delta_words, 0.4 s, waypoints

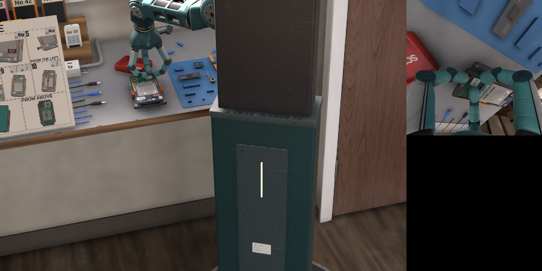R -202 952 1768, 4 99 -17, 23 -17 -96, 24, tips 0 -21 136, 18 10 136, -18 10 137. Base. Camera 979, -3 55 83, 100 5 0

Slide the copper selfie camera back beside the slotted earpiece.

R left 4 up 25 away 13 tipaway 10 tipleft 2t500500500i500500500m500500499 B500500500
